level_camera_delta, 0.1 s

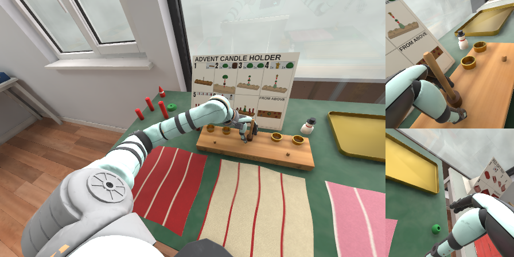R 626 349 20, 0 100 0, 83 0 56, 81, tips 13 -10 103, 18 89 104, 3 90 105. L 153 461 364, 25 92 -31, -76 -1 -65, 43, tips 12 -12 104, 18 -67 106, 3 -68 105. Base. Head 42 36. Camera 510, -12 72 69, 99 16 0

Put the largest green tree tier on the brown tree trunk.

R500500500t500500500i500500500 L492485509500500500501t500500500i500500500m501499500 B500500500
